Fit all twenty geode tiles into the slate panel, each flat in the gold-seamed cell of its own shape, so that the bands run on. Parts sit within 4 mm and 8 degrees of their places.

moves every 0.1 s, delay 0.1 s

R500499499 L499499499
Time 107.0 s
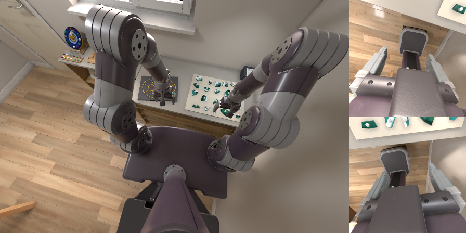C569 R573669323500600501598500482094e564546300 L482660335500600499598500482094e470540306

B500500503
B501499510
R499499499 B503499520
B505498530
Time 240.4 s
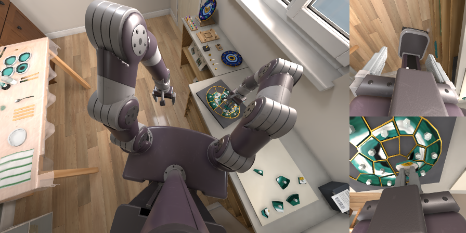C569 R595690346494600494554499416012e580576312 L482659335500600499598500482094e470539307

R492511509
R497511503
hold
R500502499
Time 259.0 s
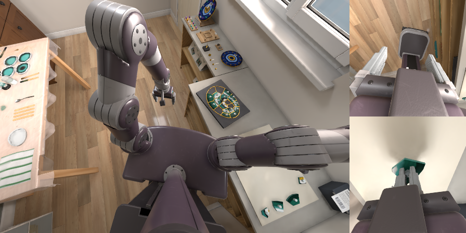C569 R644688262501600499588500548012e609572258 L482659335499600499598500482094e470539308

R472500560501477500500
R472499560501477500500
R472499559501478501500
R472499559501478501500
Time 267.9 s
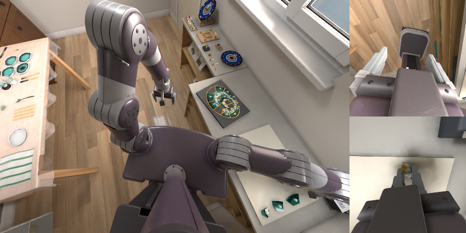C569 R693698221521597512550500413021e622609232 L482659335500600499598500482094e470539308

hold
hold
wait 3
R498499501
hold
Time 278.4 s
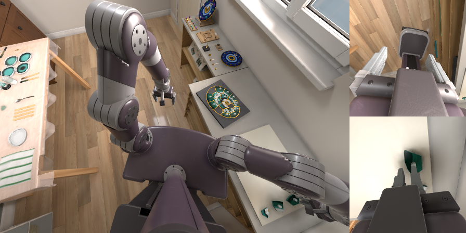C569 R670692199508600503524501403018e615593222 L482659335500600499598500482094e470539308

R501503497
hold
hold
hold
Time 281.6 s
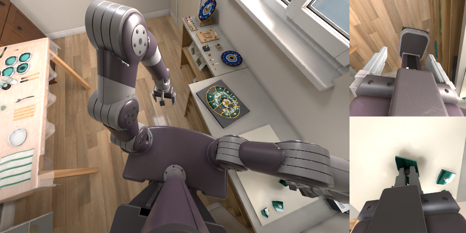C569 R656688225509600501525499403012e612576235 L482659335499600499598500482094e470539308

R467499559500497503500
R467500559499497505500
R466500559499496507500
R466499559499496506500
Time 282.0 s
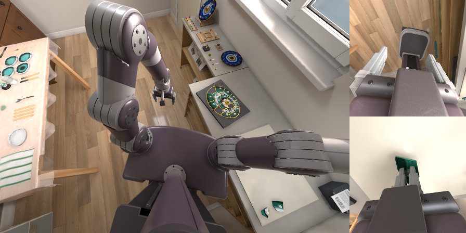C569 R643688250504600500529499404012e609569250 L482659335500600499598500482094e470539308

R467499559500497503500
R468499559500497501500
R468500558501497501500
R468500558501497501500
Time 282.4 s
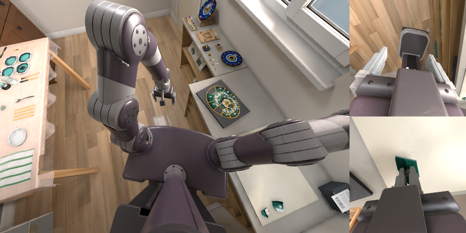C569 R630688275501600499533499406012e605566267 L482659335499600499598500482094e470539307

R468499559501497500500
R468499559501497500500
R468500559501497500500
R468500559501497501500
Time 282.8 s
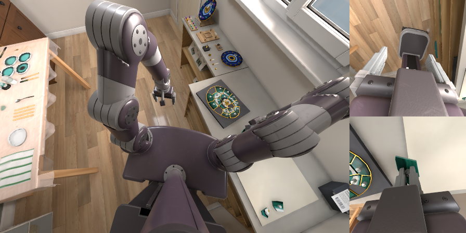C569 R617688299501600499537499407012e598566285 L482659335499600499598500482094e470539307

R468500559501497501500
R468499559501497501500
R468499559501497500500
R469500560502497499500
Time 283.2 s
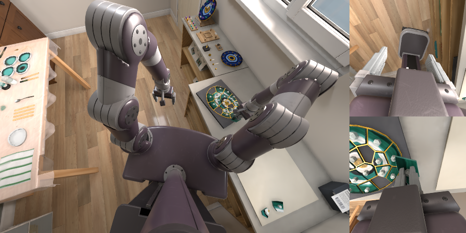C569 R604688323501600499541499409012e588567300 L482659335499600499598500482094e470539307

R469500560503497496500
R469500560504497495500
R469499561504496495500
R469499561503496497500
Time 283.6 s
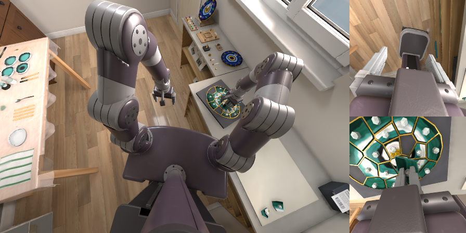C569 R592689348506600502545499411012e575571313 L482659335500600499598500482094e470539307

R469500560502497499500
R470501558501497500500
R472503554501497500500
R476506544
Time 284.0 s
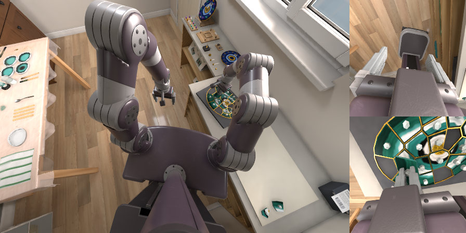C569 R580689372508600503549499413012e565580323 L482659335500600499598500482094e470539307

R483508530
R491510516501499500500
R496511506
R499509501
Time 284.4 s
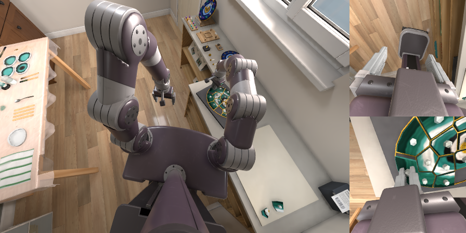C569 R574693383508600503551499414012e561590329 L482659334500600499598500482094e470539306

hold
hold
R500499499
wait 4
R500499498
hold
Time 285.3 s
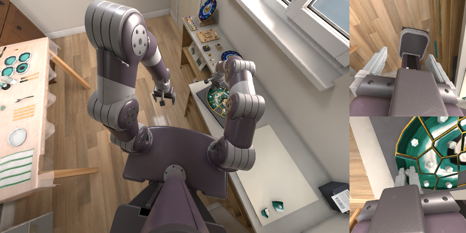C569 R574695384508600504551499414012e561592330 L482659335500600499598500482094e470539307

hold
hold
R500502500
R499505500
R499507500
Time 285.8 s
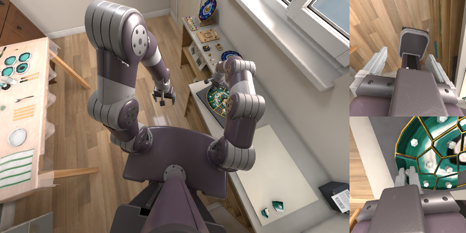C569 R574695384508600504551499414012e561592330 L482659335500600499598500482094e470539307

R499507499
R500505499
R500504499
hold
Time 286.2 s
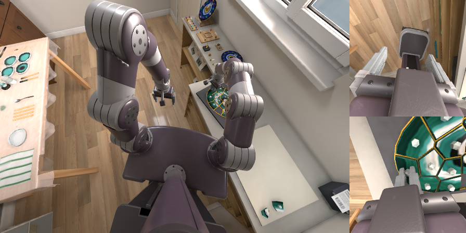C569 R574698384508600504551499414012e561595330 L482659335500600499598500482094e470539307

hold
hold
R500501499500500500510
R500501499500500500509
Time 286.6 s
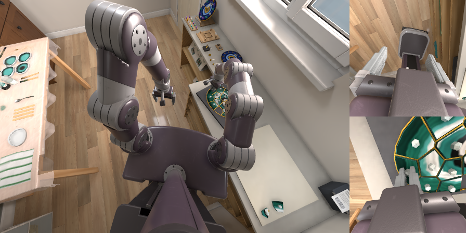C569 R574699384508600504551499414012e561595330 L483659335500600499598500482094e470539307

hold
hold
hold
hold
Re500506496 Le500500502
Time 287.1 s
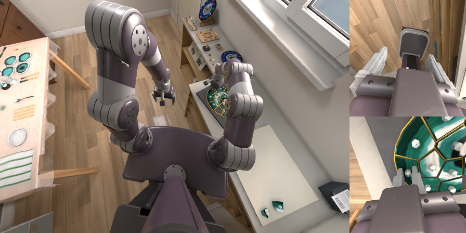C569 R574699384508600504551499414021e561596330 L482659335500600499598500482094e470539307

Re499510493 Le502500502
R499497499e499509492 Le501500502
R499489499e499499494
R500479499
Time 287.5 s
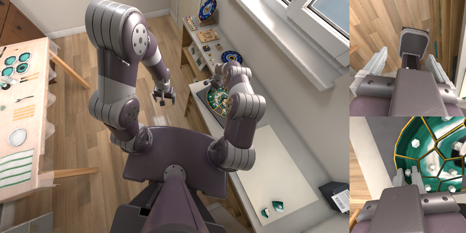C569 R574699383508600504551499414021e560598328 L482659335500600499598500482094e470539307

R502478493
R504484484
R507490469500501501500
R511493454499502501500
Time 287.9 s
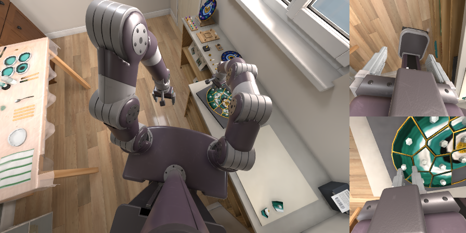C569 R575691379508600505551500414021e561591325 L482660335500600499598500482094e471539307

R514496443499503501500
R516498437499504501500
R516498435498504502500
R515499434497503504500
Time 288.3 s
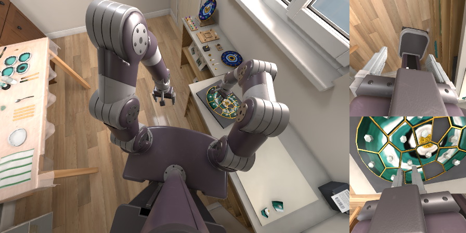C569 R581690356506600504547500412021e565579315 L482660335500600499598500482094e471539307

R515499434497503505500
R515499434497503504500
R516499435498504502500
R516499435498504501500
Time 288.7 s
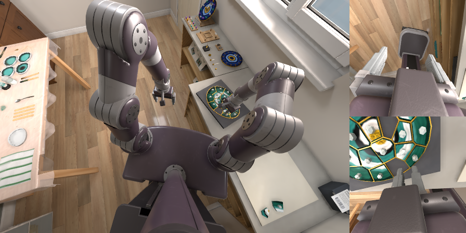C569 R587690329501600501543501410021e572571303 L482660335500600499598500482094e470539308

R516499435499503500500
R516499435499503500500e515494463
R516499435499503500500e515495461
R516499435499504500500e516496462
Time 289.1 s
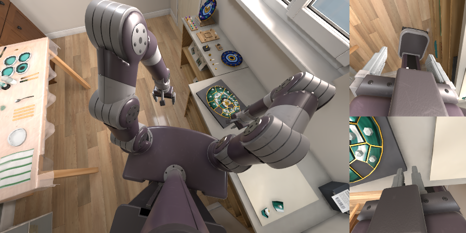C569 R594689303500600501538501408021e579566289 L482659335500600499598500482094e470538307

R516499436499504499500e517496461
R516500436499503499500e516498459
R516499436499503500500e514500456
R517498436499503500500
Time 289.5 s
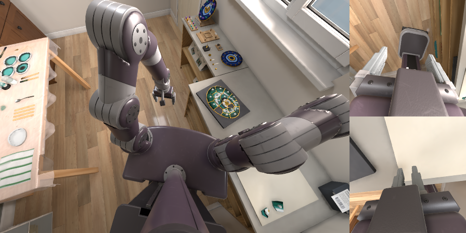C569 R601690276500600501534501406021e586565273 L482659335500600499598500482094e470539308

R517499436499503500500
R517499436499504500500
R517499435499504500500
R517499435499503499500
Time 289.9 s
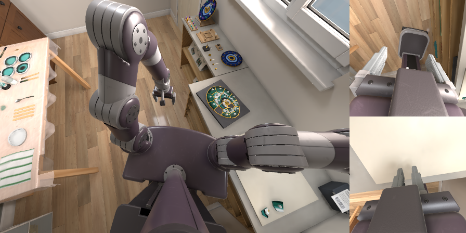C569 R608690250500600501529501404021e591565254 L482659335500600499598500482094e470539308

R517499435499503499500
R517499435499503500500
R517499434499503500500
R518500434498503500500
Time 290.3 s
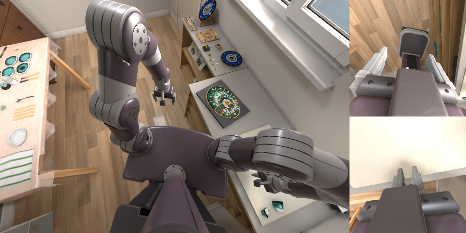C569 R615690223500600501525501403021e592567236 L482659335500600499598500482094e470539308

R518500435498504499500
R517500436499504499500
R516502439499503499500
R514506444499502500500
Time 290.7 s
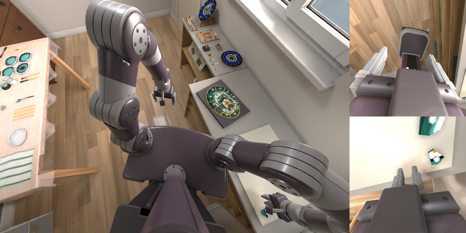C569 R622690197501600501521501402021e592573221 L482659335500600499598500482094e470539308

R511511458499502500500
R507513473
R503509487498501500500
R500503495
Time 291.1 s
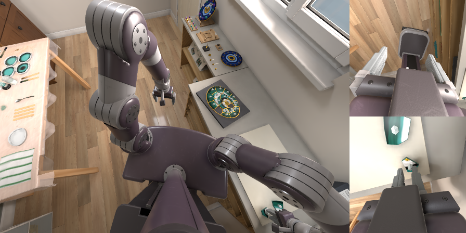C569 R625695182500600501518501402021e594582212 L482659335500600499598500482094e470539309

hold
R500499500
hold
hold
hold
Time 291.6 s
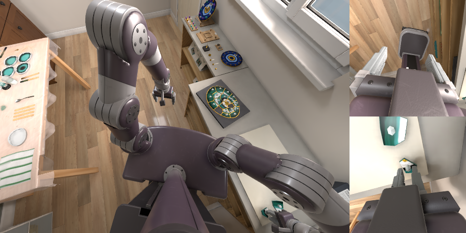C569 R625695181500600500518500402021e595583211 L482659335500600499598500482094e470539308

R499499501
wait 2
R500499501
hold
R499502501500502500500
R499509500500505500500
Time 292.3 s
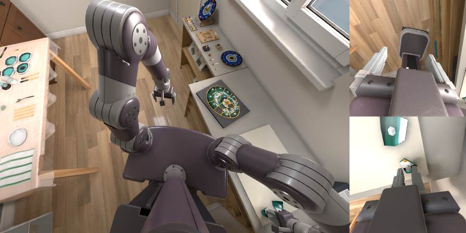C569 R626695181500600500518500402021e595583211 L482659335500600499598500482094e470539308

R499513500500506500500
R499513500
R499509500
hold
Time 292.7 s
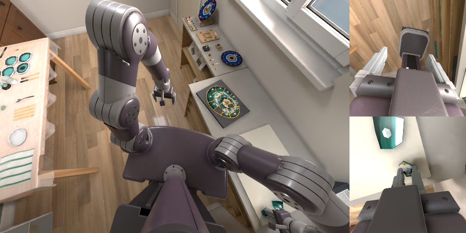C569 R626700181500600500512500401021e595587210 L482659335500600499598500482094e470539308

hold
hold
hold
R500499501500500500479
hold
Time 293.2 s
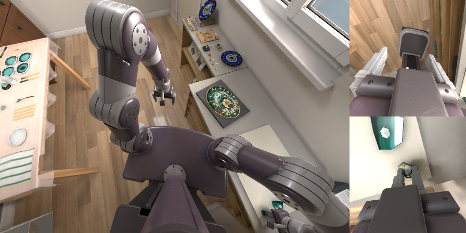C569 R625701181500600500512500401021e596588210 L482659335500600499598500482094e470539308

hold
R499499500
R499498500
R499489500
R499478501
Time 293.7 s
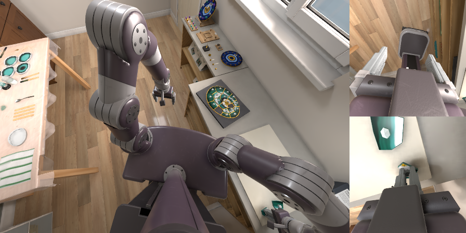C569 R625701181500600500512500401012e596588210 L482659335500600499598500482094e470539308

R498473507500497500500
R497476516500493500500
R496482532500487500500
R494488547501480500500
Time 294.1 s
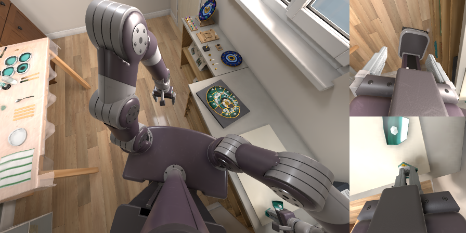C569 R625692184500600499516499401012e594579213 L482659335500600499598500482094e470539308

R492493558501475500500
R491497564501473500500
R491499567501472500500
R490499567501472500500
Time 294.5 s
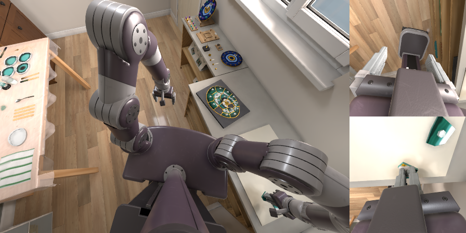C569 R623689206500600499547499412012e594571225 L482659335500600499598500482094e470539308

R490499567501471500500
R490500566501471500500
R491500566501471500500
R491499566501472500500e498496543
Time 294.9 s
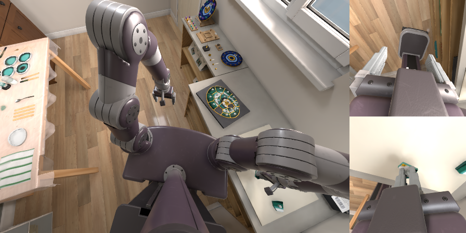C569 R620689234501600499578499438012e595567241 L482659335499600499598500482094e470539308

R490499566501471501500e496498544
R490500566501471501500e496499544
R491500567501471500500e496500544
R492500567502472500500e494501543
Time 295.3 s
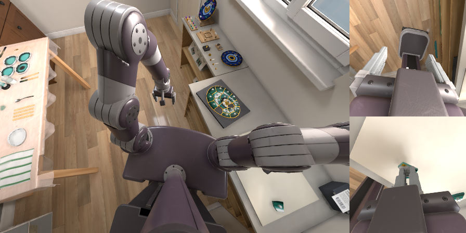C569 R616688261500600498597500474012e594565260 L482659335500600499598500482094e470539307

R492500566502472500500e492502542
R491500566501471501500e490505541 Le500500501
R491499567501471501500
R492499567502471500500
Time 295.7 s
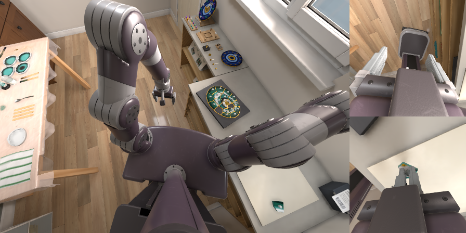C569 R613689288500600498599500515012e591566278 L482659335499600499598500482094e470539307

R491500567502472500500
R492500567501472501500
R492500567501471501500
R492500566502471501500
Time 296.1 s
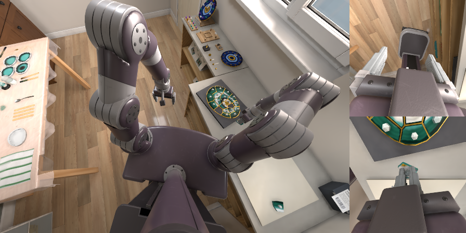C569 R610689316500600498585500553012e587570294 L482659335500600499598500482094e470539307

R492501563502473500500
R492503557501476500500
R494507543501482500500
R496509528501488500500
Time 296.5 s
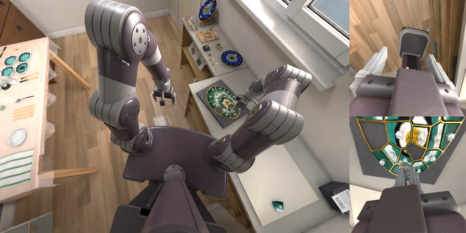C569 R607689342500600499559501581012e583577307 L482659335500600499598500482094e470539307

R498510513502494500500
R499511504
R500507500
R500502500500500500500
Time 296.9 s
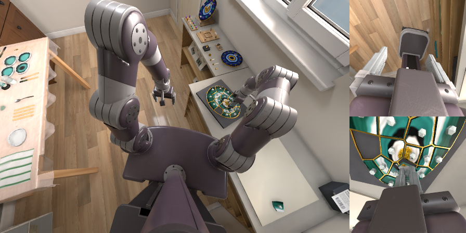C569 R606694349500600500549500587012e583583311 L482659335500600499598500482094e470539307

hold
R499499499
hold
hold
hold
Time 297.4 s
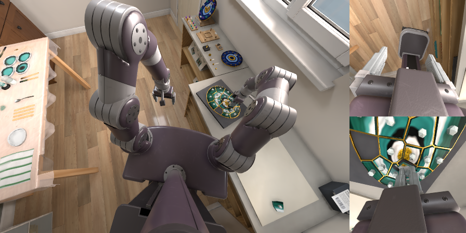C569 R606695349500600500549500587012e583584312 L482659335500600499598500482094e470539307

R499499499
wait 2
R499502498
R498506497
R498507497
R499506499
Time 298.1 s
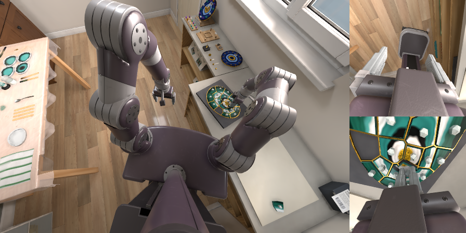C569 R606696349500600500549500587012e583585312 L482659335500600499598500482094e470539307

R500505499
R499505499
hold
R499500499
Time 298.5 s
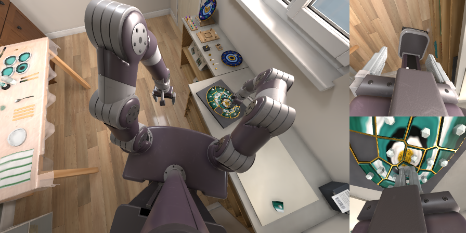C569 R606699349500600500549500587012e583587312 L482659335500600499598500482094e470539307

hold
hold
R499500499500500500510
R499500499500500500509
hold
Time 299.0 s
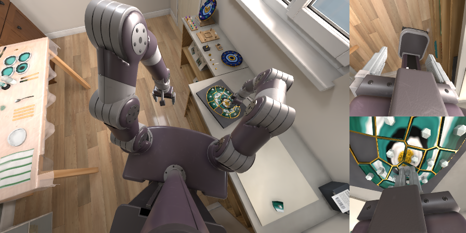C569 R606699349500600500549500587022e583587312 L482659335500600499598500482094e470539307

hold
R500492499
R500482499
R500477496500502500500
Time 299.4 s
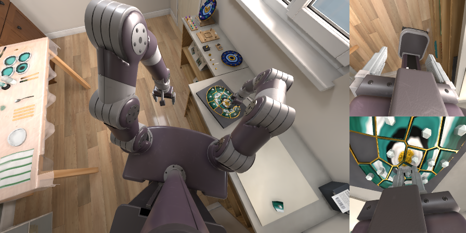C569 R606698348500600500549500587021e583586312 L482659335500600499598500482094e470539307

R502480489500505500500
R505486476500510500500
R509491461500517500500
R513494449500522500500
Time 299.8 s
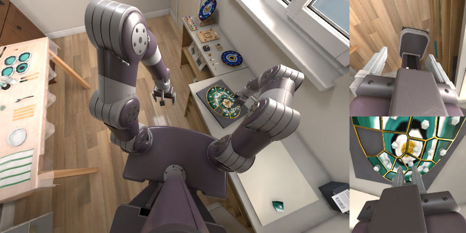C569 R607691344500600500556500583021e583579308 L482659335500600499598500482094e470539307

R515497441499526500500
R515498437499528500500
R515499436499528500500
R515499436499528500500
